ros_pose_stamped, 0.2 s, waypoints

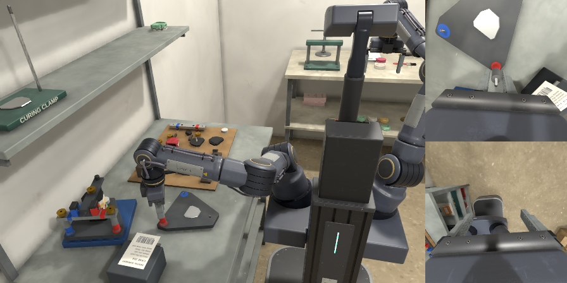R 417 -153 312, 0 0 -100, 0 -100 0, 110. L -271 540 73, 0 0 -100, -92 -40 0, 26. Base. Camera -953 124 799, 81 26 -53, 27 -96 -7
right_pose: {position: {x: 0.4169, y: -0.1529, z: 0.3115}, orientation: {x: 1.000, y: 0.000, z: 0.000, w: 0.000}}
right_gripper: {position: 0.1100}
left_pose: {position: {x: -0.2711, y: 0.5398, z: 0.0729}, orientation: {x: 0.837, y: -0.547, z: 0.000, w: 0.000}}
left_gripper: {position: 0.0258}
base: {forward: 0.0000, left: 0.0000, turn_left: 0.000}

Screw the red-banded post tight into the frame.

right_pose: {position: {x: 0.4169, y: -0.1527, z: 0.3116}, orientation: {x: 1.000, y: 0.000, z: 0.000, w: 0.000}}
left_pose: {position: {x: -0.2713, y: 0.5403, z: 0.0733}, orientation: {x: 0.919, y: -0.394, z: 0.000, w: 0.000}}
